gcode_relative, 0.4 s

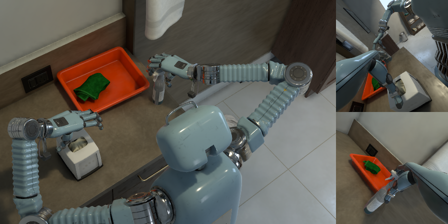R 526 -209 964, 16 6 -99, 93 33 17, 69, tips 16 47 128, 25 132 128, 7 133 127, -11 133 122, -27 136 106. L 449 197 1008, 0 2 -100, -1 100 2, 108, tips 16 -9 119, 24 -170 118, 7 -171 118, -12 -171 113, -28 -167 91. Camera -252 499 2315, 39 -39 -83, -60 -79 9

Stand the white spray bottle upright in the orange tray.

T1 G91 G1 X0.0 Y0.1 Z0.0 A0.0 B0.0 C0.0 S47.1
T1 M100 (thumb) 0.0 12.4 0.8
T1 M100 (index) 0.0 -12.0 0.3
T1 M100 (middle) 0.5 -13.2 0.0
T1 M100 (ring) 0.0 -12.9 0.0
T1 M100 (little) -0.6 -12.7 0.1
T2 G91 G1 X0.0 Y0.1 Z0.0 A0.0 B0.0 C0.0 S107.7
